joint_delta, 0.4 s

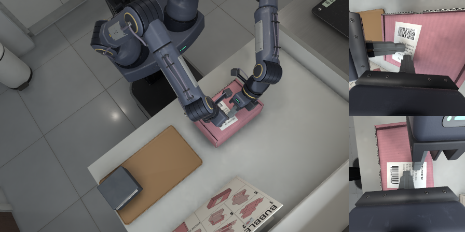R joints -36 56 -45 80 49 63 70, 551 -40 91, 0 43 -90, 100 -1 0, 0. L joints 12 66 49 66 -34 63 31, 579 -14 92, -7 -54 -84, -1 84 -54, 0. Torso joints 480. Base. Camera 821 -305 1051, -37 12 -92, 61 78 -14

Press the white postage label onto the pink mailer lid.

R483479503556502471482501 L494509498480501512494500 T499 B500500500
